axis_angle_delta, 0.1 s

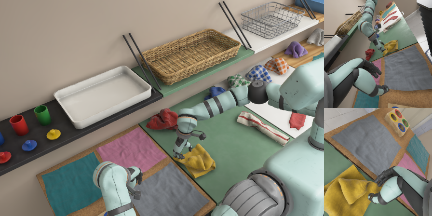R 491 70 80, 0 -47 -88, 12 87 -47, 30, tips 12 18 104, 17 61 105, 3 61 105. L 392 374 215, 0 0 -100, -57 82 0, 32, tips 13 -17 105, 18 -62 105, 3 -62 105. Base. Camera -130 598 1028, 64 -42 -65, -58 -81 -4

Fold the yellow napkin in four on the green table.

right position: -0.2 -1.4 1.6; rotation: 0.86 -0.17 -0.48 7.7; gripper: 3.0; thumb: 0.0 0.0 0.0; index: 0.0 0.0 0.0; middle: 0.0 0.0 0.0
left position: 0.0 0.0 0.0; gripper: 3.2; thumb: 0.0 0.0 0.0; index: 0.0 0.0 0.0; middle: 0.0 0.1 0.0
base: 0.0 0.0 0.0
